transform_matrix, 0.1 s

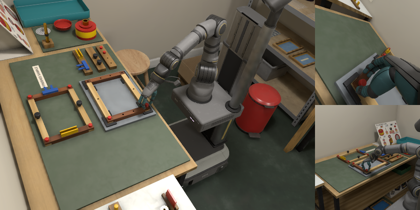R 466 93 65, 2 0 -100, 98 22 2, 33, tips 13 17 105, 20 62 105, 5 63 105. Base. Camera 983 840 985, -43 -56 -71, -86 50 13
matrix: -0.215 0.976 0.019 0.466 0.977 0.215 -0.003 0.093 -0.007 0.018 -1.000 0.065; gripper: 0.033; thumb: 0.013 0.017 0.105; index: 0.020 0.062 0.105; middle: 0.005 0.063 0.105
base: 0.000 0.000 0.000

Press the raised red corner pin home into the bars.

matrix: -0.215 0.976 0.015 0.467 0.977 0.215 -0.003 0.094 -0.006 0.014 -1.000 0.075; thumb: 0.013 0.016 0.105; middle: 0.006 0.063 0.105
